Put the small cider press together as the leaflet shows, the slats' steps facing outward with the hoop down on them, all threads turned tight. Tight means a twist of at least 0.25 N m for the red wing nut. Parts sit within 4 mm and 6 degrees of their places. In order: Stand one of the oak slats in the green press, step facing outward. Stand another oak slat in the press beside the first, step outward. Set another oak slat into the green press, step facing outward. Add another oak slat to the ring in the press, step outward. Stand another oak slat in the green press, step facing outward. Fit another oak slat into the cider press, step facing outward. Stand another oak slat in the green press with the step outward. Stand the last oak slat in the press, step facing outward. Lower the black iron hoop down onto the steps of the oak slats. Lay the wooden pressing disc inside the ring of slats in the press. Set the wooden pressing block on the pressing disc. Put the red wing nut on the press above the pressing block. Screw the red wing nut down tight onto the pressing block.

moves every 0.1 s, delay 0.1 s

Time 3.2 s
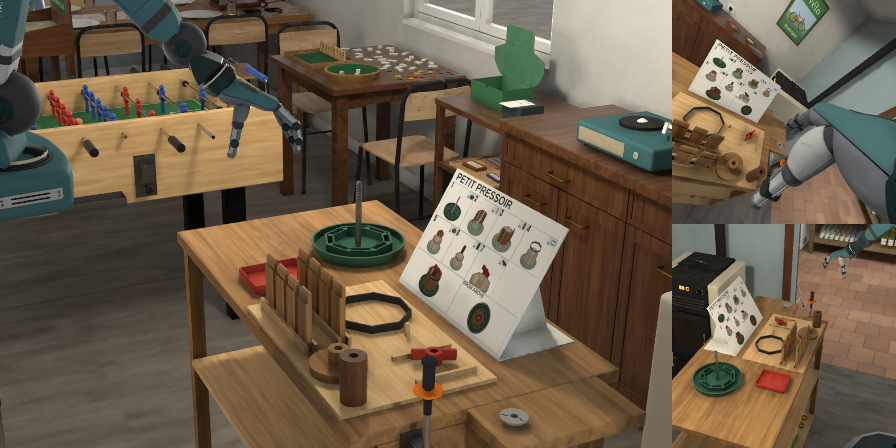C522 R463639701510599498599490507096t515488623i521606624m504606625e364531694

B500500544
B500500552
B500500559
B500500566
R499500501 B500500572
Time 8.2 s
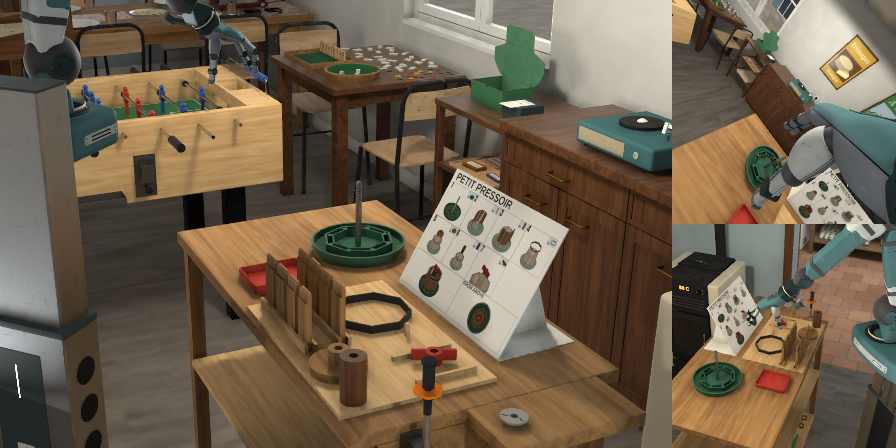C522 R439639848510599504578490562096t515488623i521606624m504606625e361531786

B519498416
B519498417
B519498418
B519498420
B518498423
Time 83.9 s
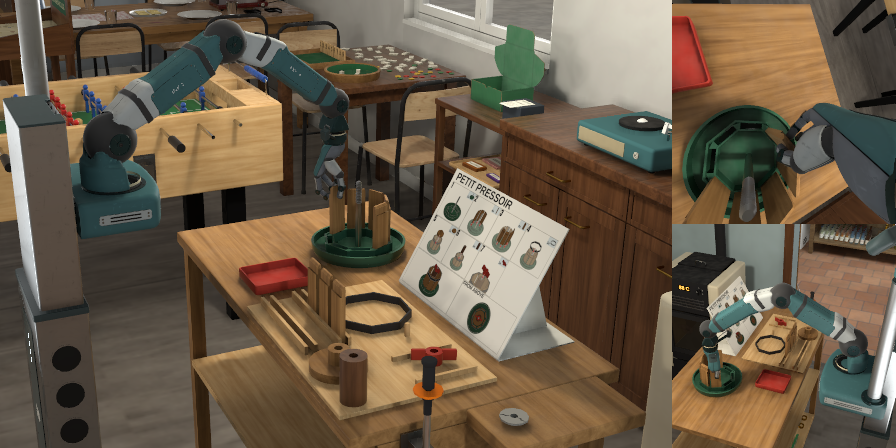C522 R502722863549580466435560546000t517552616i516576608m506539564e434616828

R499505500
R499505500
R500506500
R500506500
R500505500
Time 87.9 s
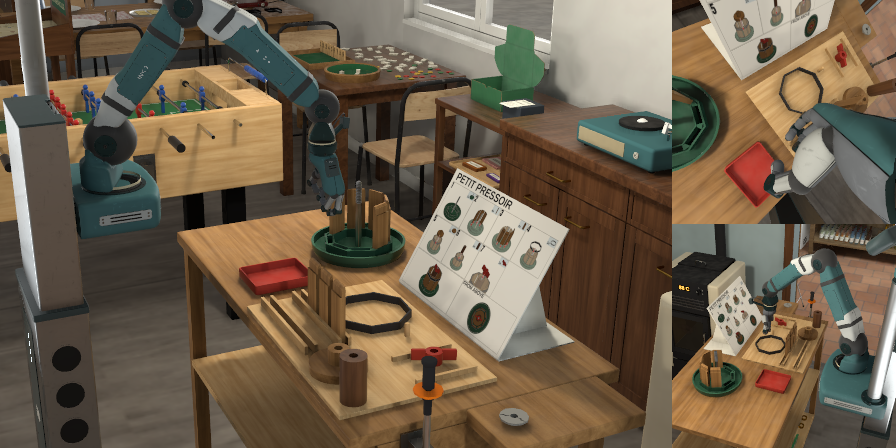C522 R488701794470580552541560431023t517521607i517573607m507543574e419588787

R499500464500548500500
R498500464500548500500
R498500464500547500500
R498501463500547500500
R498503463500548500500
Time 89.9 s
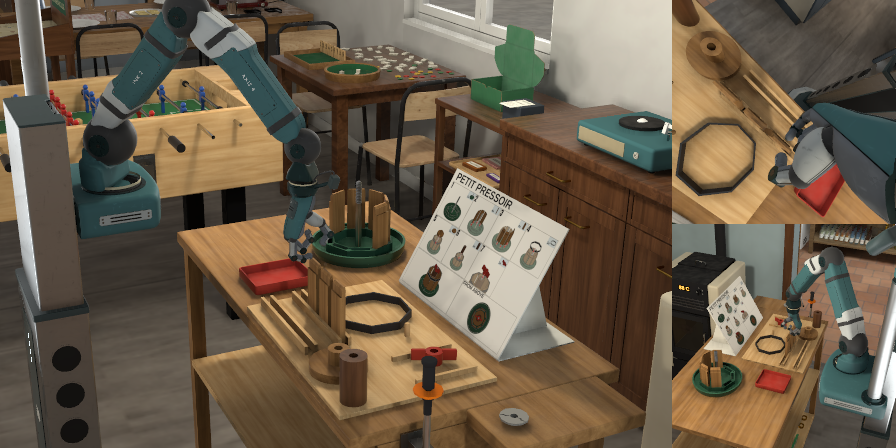C522 R489714757554580526428560465010t517533606i517573607m505542568e421590773

Rt499501502m500498497
Rt499500503m500499497
Rt499499503m500499498
Rt499499503
Rt498499503
Rt498499503
hold
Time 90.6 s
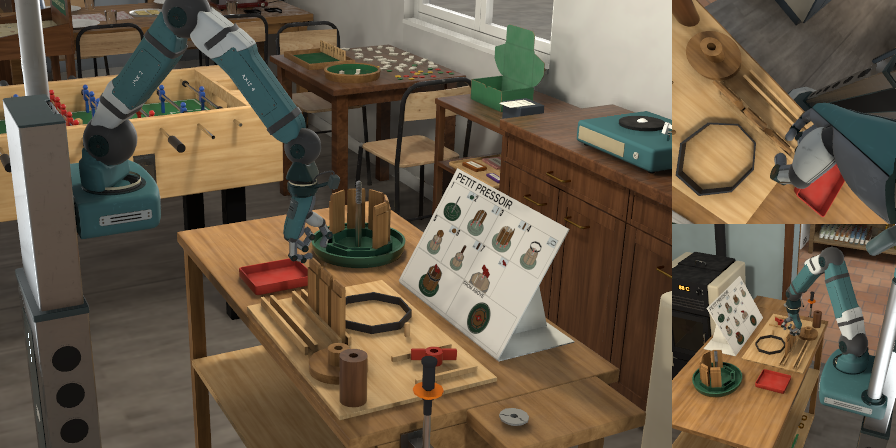C522 R489714757554580526428560465009t514533612i517573607m506540564e421590773

R500501500t499500502
R498508499t499500502
R497516499
R498524499t499499501
R499527500t500499501
R501523501t500499501
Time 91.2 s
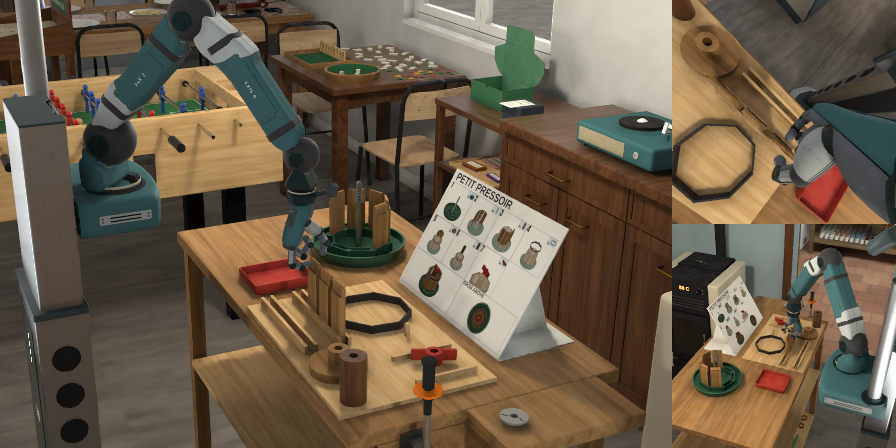C522 R488720756554580526428560465009t513533614i517573607m506540564e425593772

R502516501t500499501
R502508501t500499501
Rt500499501
R500500500t500499501
hold
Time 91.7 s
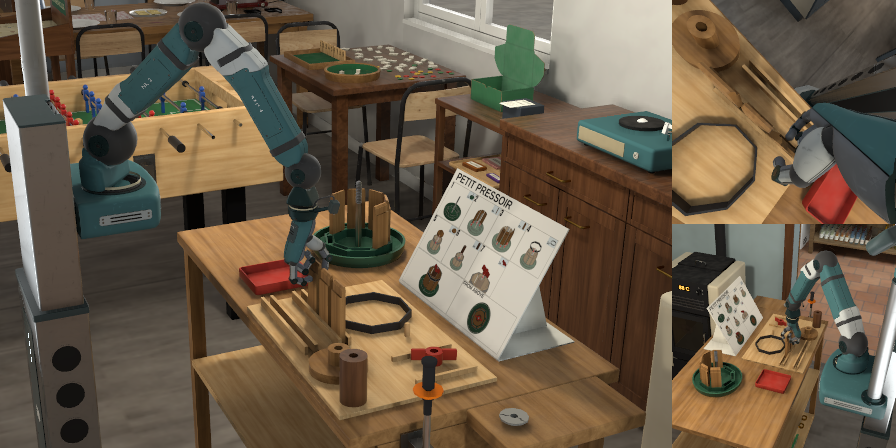C522 R489727757554580526428560465011t513531616i517573607m506540564e429597771

Rt500501501
Rt502508500
Rt502512498
Rt502512498
Rt502512497
Rt503512496
Rt503512496
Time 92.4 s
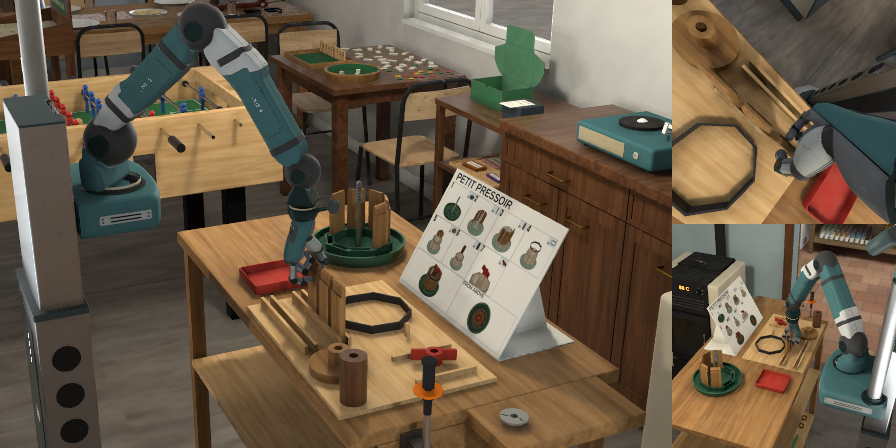C522 R489727757554580526428560465000t515543615i517573607m506540564e429597771

Rt503512496
Rt502512495
Rt502512495i500499500m499499500
Rm499498501
Rt502512495
hold
R500500500
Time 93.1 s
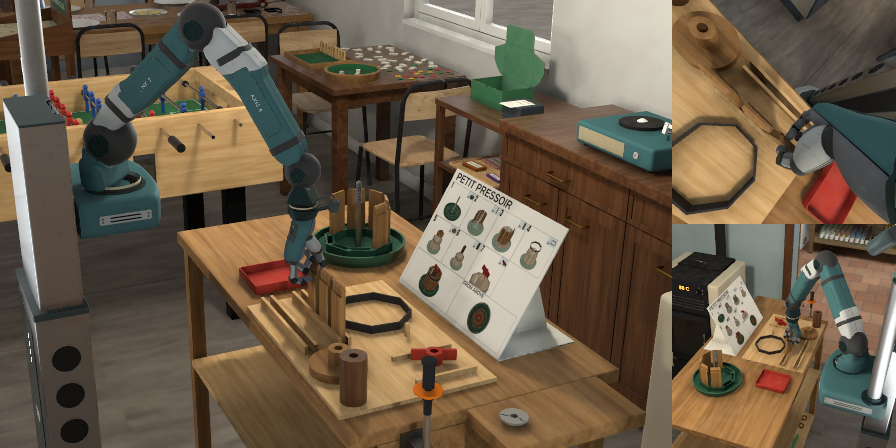C522 R489727757554580526428560465000t516549616i516574608m505539563e429597771

R499493500
R499483500
R500469500
R500457500
R500447500t499513493m501502500
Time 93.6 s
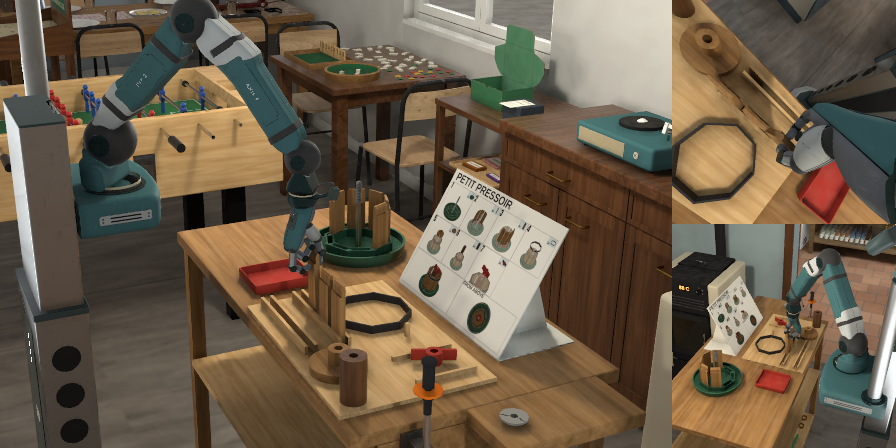C522 R489715757554580526428560465000t517551616i516576608m505539564e422591773

R500440500m502503500
R501436501500498500500
R501437504500493500500
R502449514500478500500m500499502
R502464524500462500500m499498501
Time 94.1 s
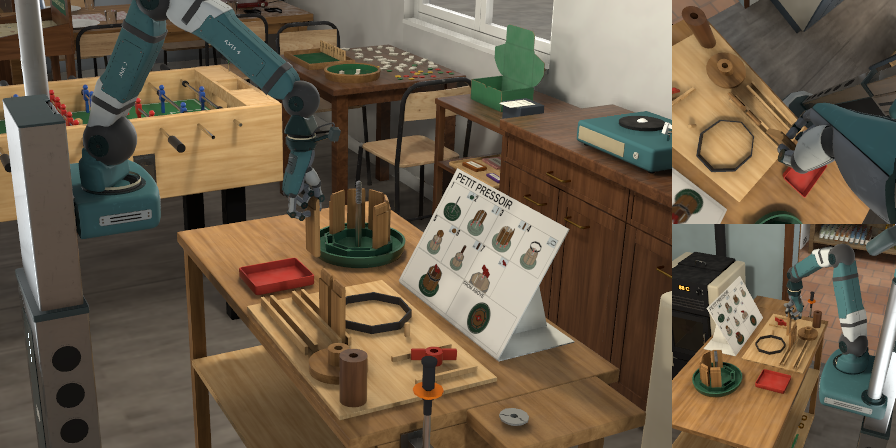C522 R489686758552580530431560460000t515553616i516577608m506542563e407582777

R502480529500454500500
R502492530500452501500
R502498529500451500500
R501500529500451500500
R500500529500451500500
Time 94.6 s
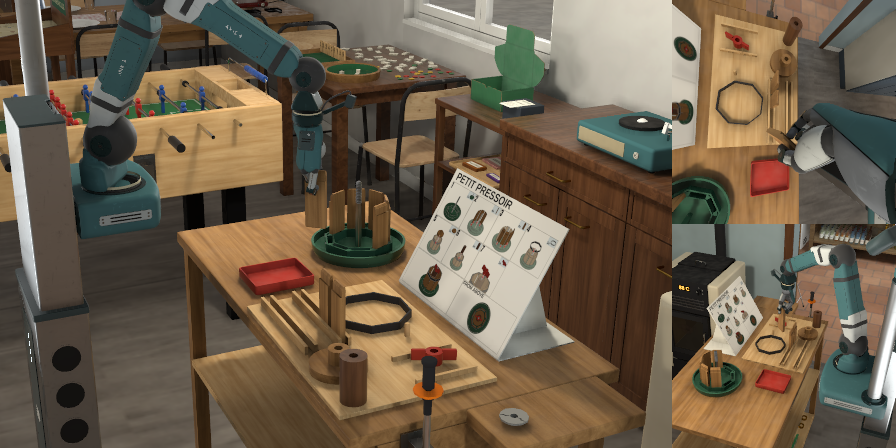C522 R488679774512580559484560422000t515553616i516577608m505541564e404581781

R499500529500451500500
R500500527500452500500
R500500527500452500500
R500500526500451500500
R499500526500451500500
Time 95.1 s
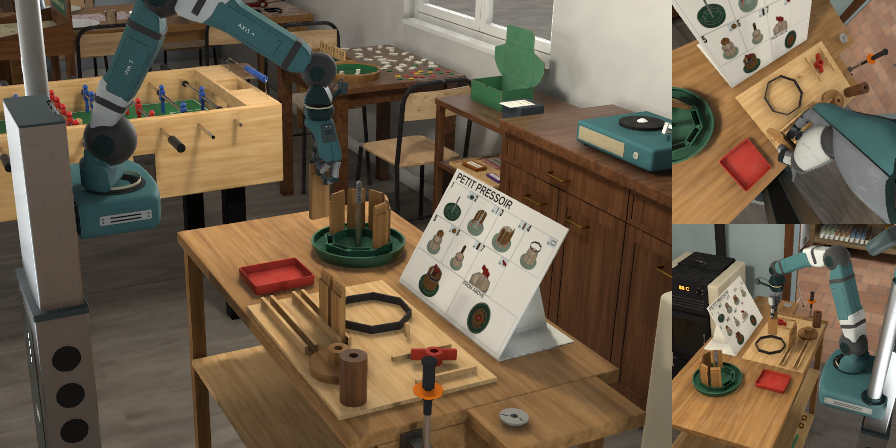C522 R486679789462580547550560438000t515553616i516577608m505541564e408582784

R500500525500452500500
R500499525500452500500
R500500524500451500500
R500500524500451500500
R501500524500452500500
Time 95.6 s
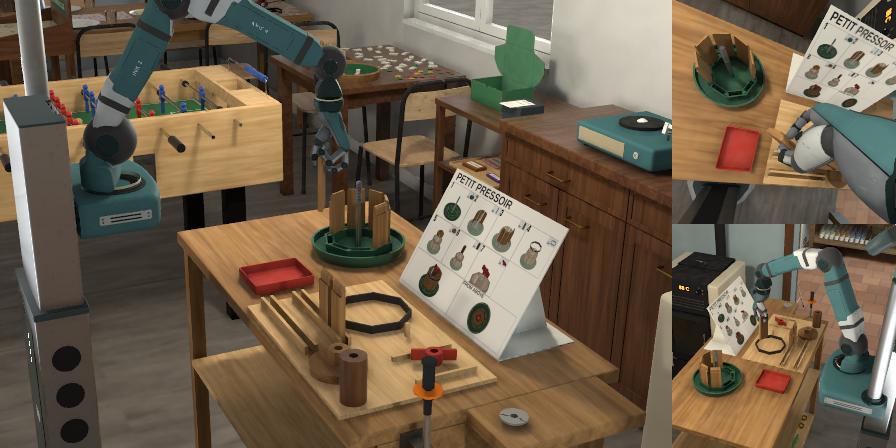C522 R485679800439580500580561500000t515553616i516577608m505541564e412584789

R501500523500452500500
R502500523500452500500
R502500523500452500500
R503500524500452500500
R503500524500451500500
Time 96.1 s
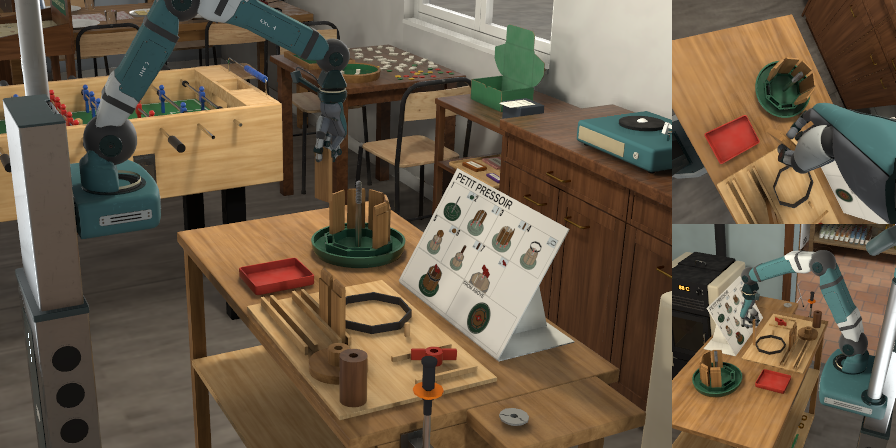C522 R487679811462580453550560562000t515553616i516577608m505541564e415586796

R503500524500451500500
R504499524500452500500
R504500525500452500500
R504500525500452500500
R504500526500451500500
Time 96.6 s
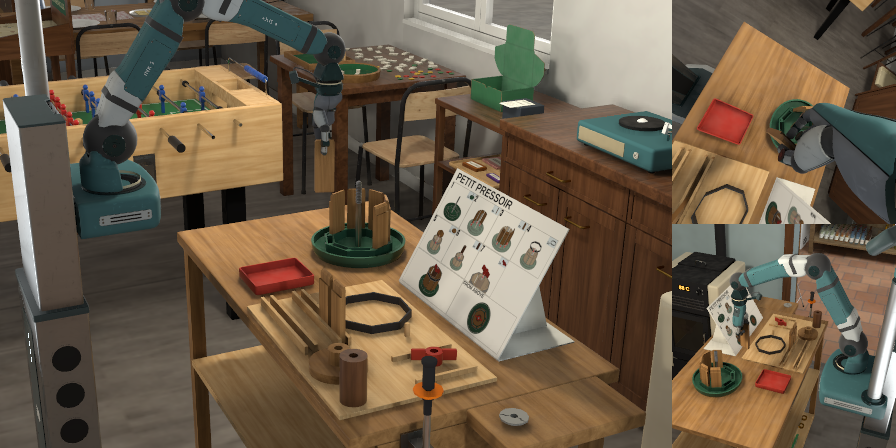C522 R491679825517580442477560576000t515553616i516577608m505541564e416588803

R505499527500451500500
R505500527500452500500
R504500528500452500500
R504501529500452500500
R504505529500452500500
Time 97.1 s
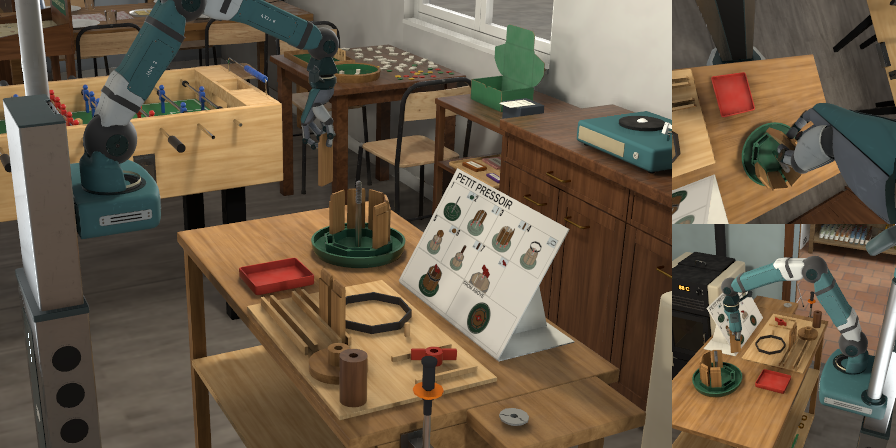C522 R495679839553580472429560537000t515553616i516577608m505541564e416589808

R504519527501455500500
R503534524501461500500
R502550515500476500500
R500559506500490500500
R500558500
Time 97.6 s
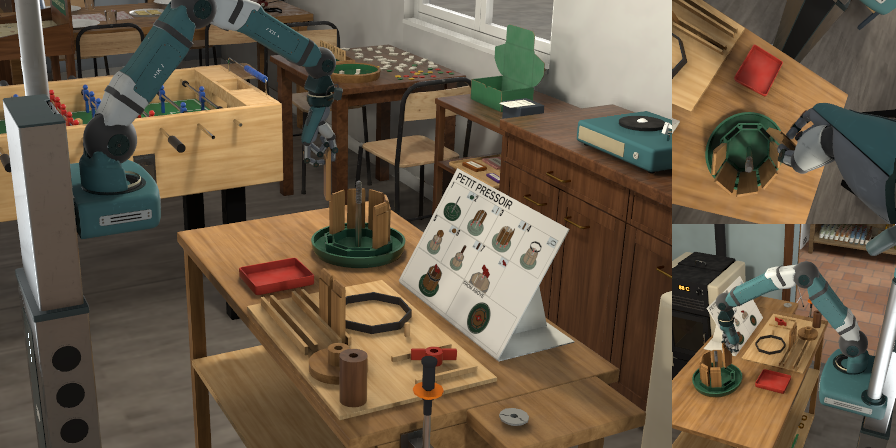C522 R497696852559580509421560488000t515553616i516577608m505541564e420594814

R499551499
R499539499
R499527500
R500513499
R500504499
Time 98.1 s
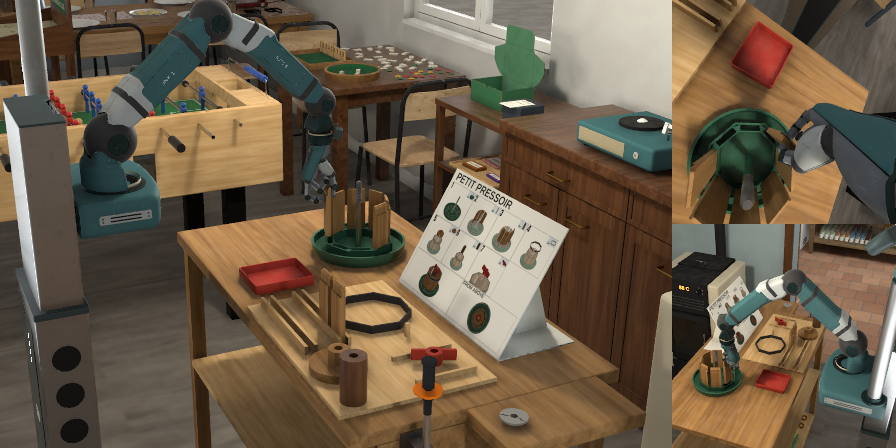C522 R497718852559580509421560487000t515553616i516577608m505541564e429603819

hold
R499500500
R500500500
R502501500500502500500
R503502500500504500500
R503504500500504500500
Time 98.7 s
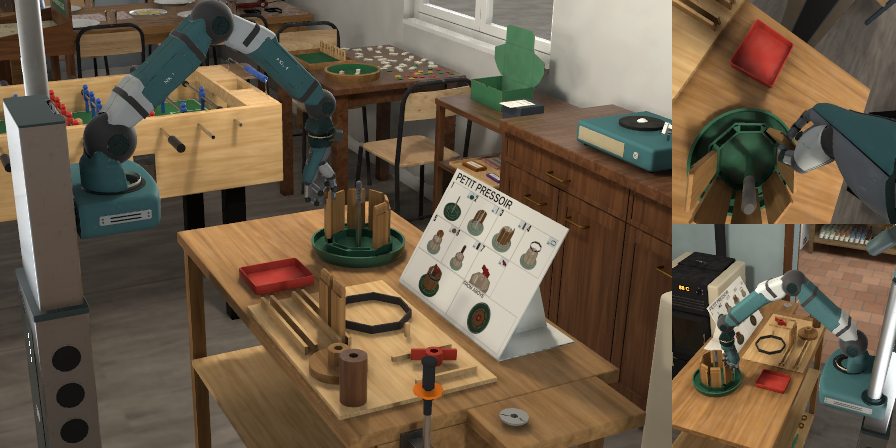C522 R497718852559580508421560489000t515553616i516577608m505541564e429603819

R502505500500503500500
R501506500500502500500
R501506500
R501505500
R500505500
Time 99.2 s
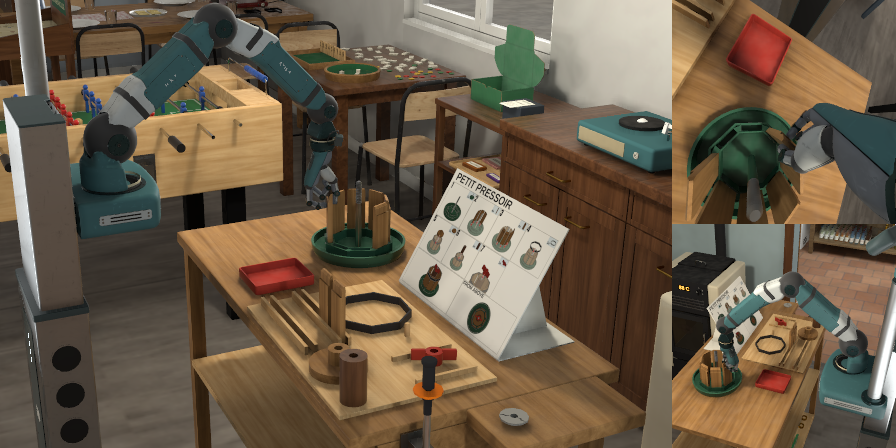C522 R498721852560580506420560492000t515553616i516577608m505541564e430605820

R499506500
R499506500
R500506500
R500505500
R500505500
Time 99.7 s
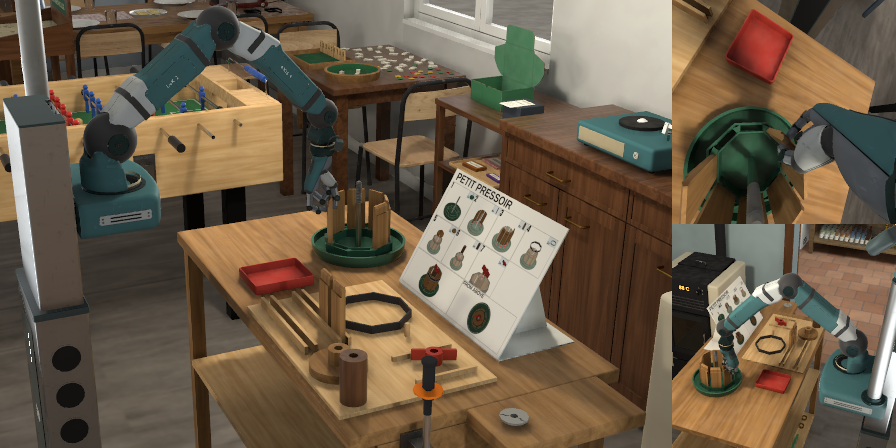C522 R498724852560580506420560492000t515553616i516577608m505541564e432607821

R500505500
R500504500
R500503500
hold
hold
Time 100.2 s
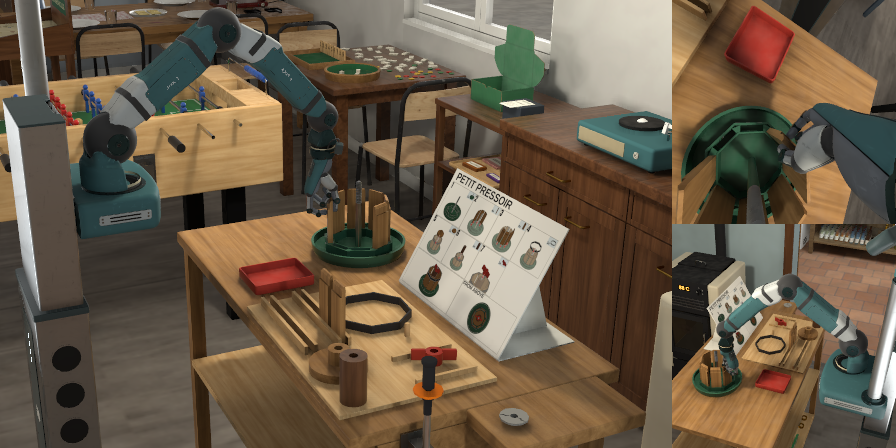C522 R498726852560580506420560492000t515553616i516577608m505541563e432608821

R498501500t499473507m501503510
R497501499t501461507i501493498m501503508
R497500500t501469506i501492497m501503503
R498499500t502486499i501493498m500500497
R498497500t501500496i501495499m500500497
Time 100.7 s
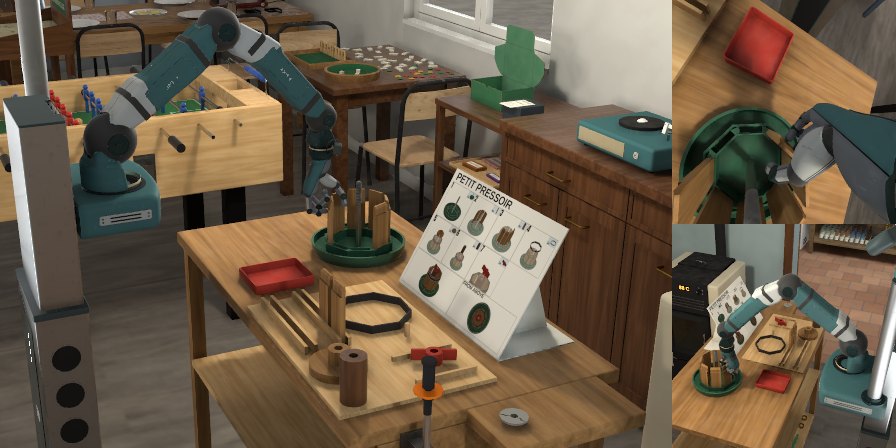C522 R497726852560580506420560492021t515521623i517569606m507544569e432608821

R499493500t500490493i499504502m500500506
R500483500t500497485
R500473499t500499487
R500460496500504500500t500504491
R500452492500510500500t499496504i500498499m500500499
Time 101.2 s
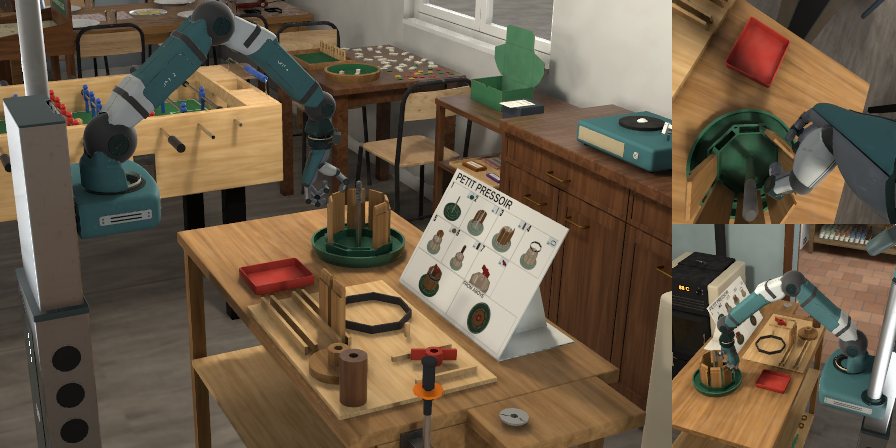C522 R497717852560580506420560492024t516519608i517572607m507544574e429604819

R499458482500525500500t500501500i500501501m499500500
R498471472500539500500t500503498i500498500
R498486467500546500500t501504496i500501501m500500501
R499495467500548500500i500501500
R498499468500548501500
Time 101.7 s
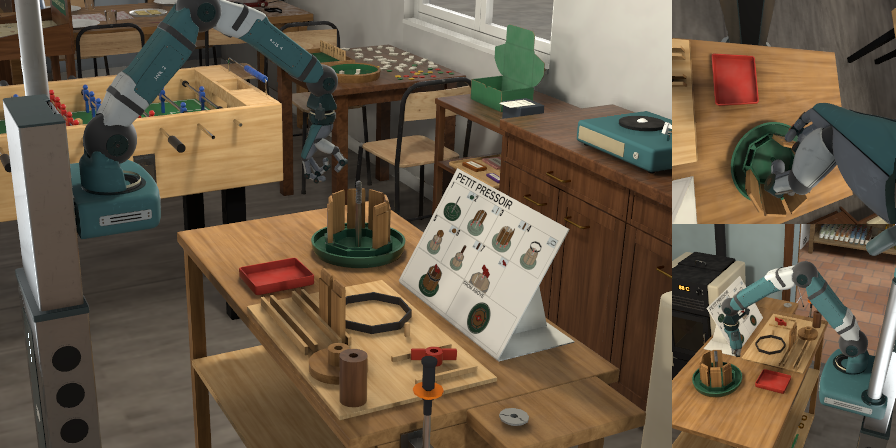C522 R496701838553580472430560538021t516521607i517571608m506543574e423595812

R498500468500548501500
R497500469500548500500
R497500469500549500500
R498500470500548500500
R498500470500548500500
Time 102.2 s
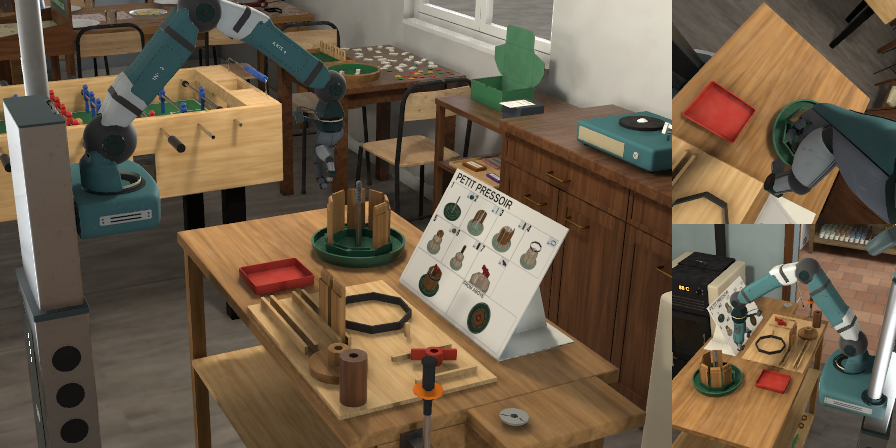C522 R493701820512580441485560578022t517521607i517573608m506543575e424594805

R498500471500548500500
R498500472500548500500
R498500472500548500500
R498500472500548500500
R499500473500548500500
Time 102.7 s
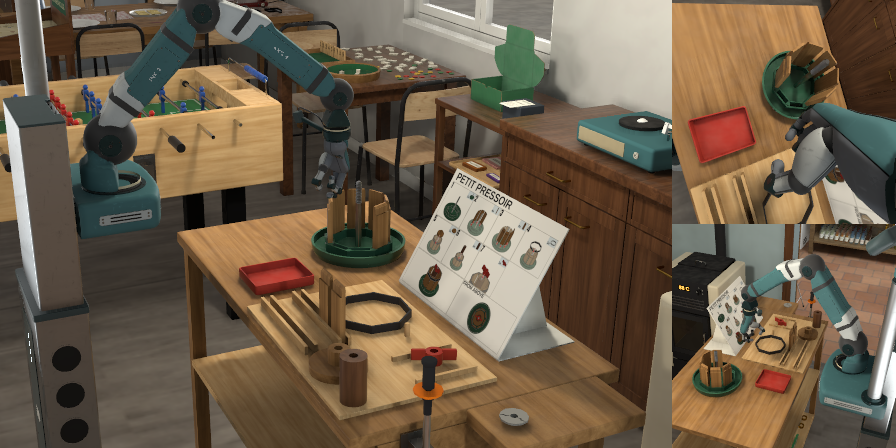C522 R490701806462580453550560562022t517521607i517573608m506543575e425593797

R500500473500548500500
R501500473500547500500
R500500472500547500500
R500500472500548500500
R501500472500548500500
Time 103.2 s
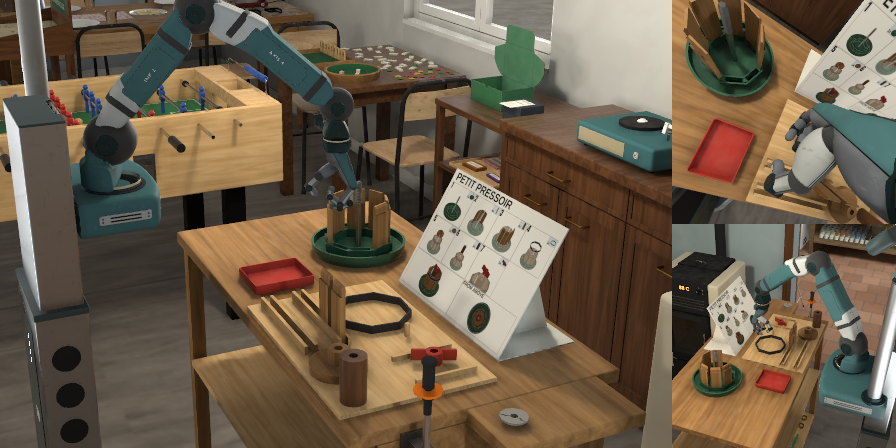C522 R489701793440580499580560501022t517521607i517573608m506543575e425592789

R502500472500548500500
R502501472500548500500
R501500471500548500500
R502500470500547500500
R502500469500547500500
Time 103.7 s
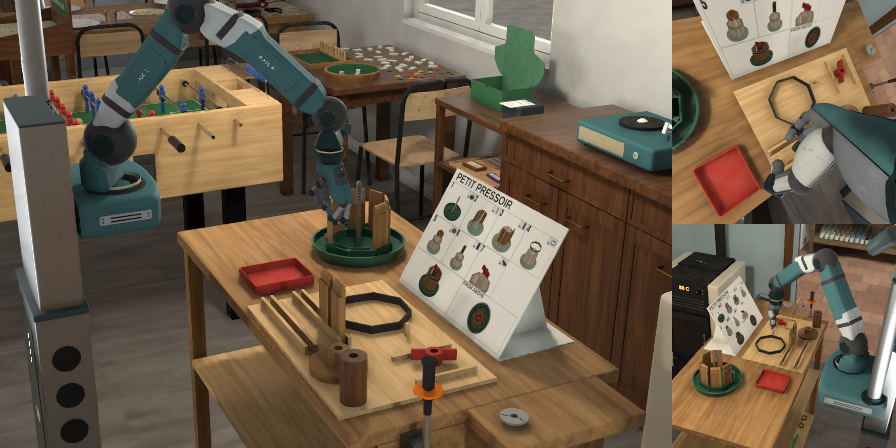C522 R490701780461580546551560439022t517521607i517573608m506543575e422590781

R502501469500548500500
R502500469500548500500
R502500468500548500500
R501500467500548500500
R501501467500548500500
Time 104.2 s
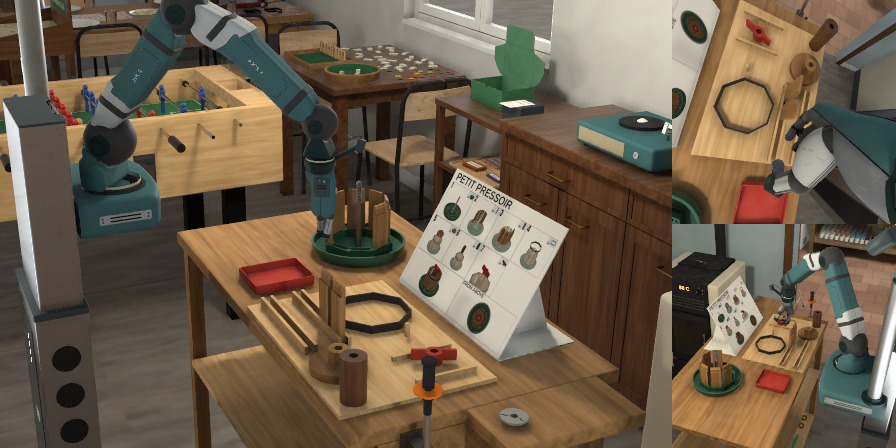C522 R493701763510580559486560421022t517521607i517573608m506543575e420589775

R501502467500547500500
R501505467500547500500
R501515470500542500500
R500525475500535500500
R500528485500522500500
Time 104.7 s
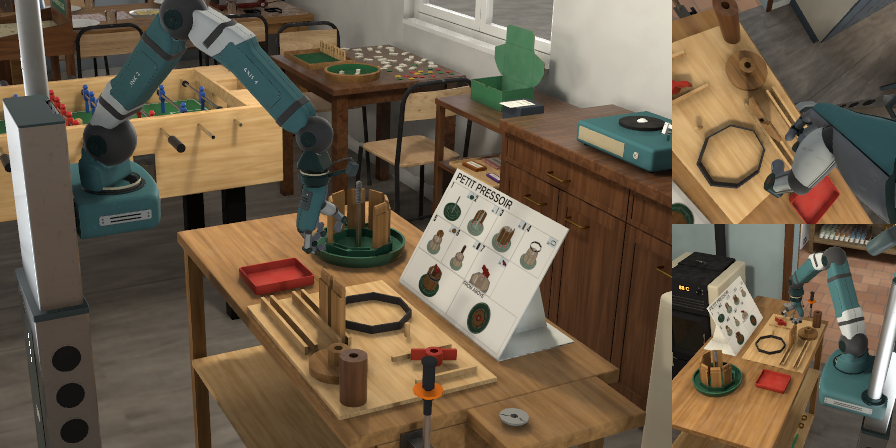C522 R495706746550580534433560456022t517521607i517573608m506543575e421591769

R500524494500510499500
R500514499
hold
hold
hold
Rt500511500m499499495
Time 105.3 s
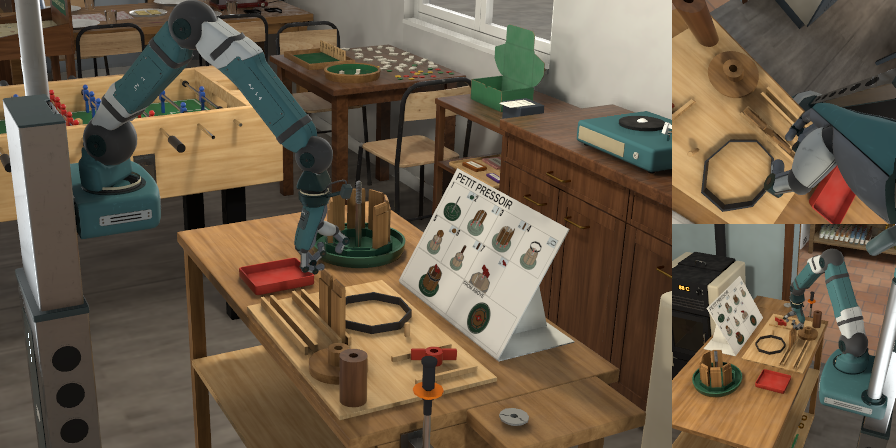C522 R495714742555580526428560466022t517521607i517573608m506543575e425595766

hold
Rt500511500
Rt500506500m500499496
Rm500499496
Rt499502501
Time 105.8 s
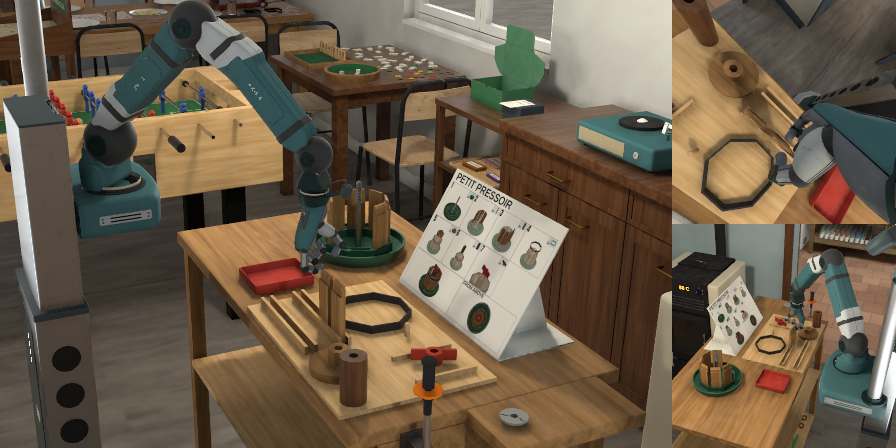C522 R495714743554580526428560466009t517533607i517573608m505542568e425595767

Rt499500502m500499497
Rt499500503m500498497
Rt499499503m500499498
Rt499499503
Rt498499503
hold
R499501500t499500502
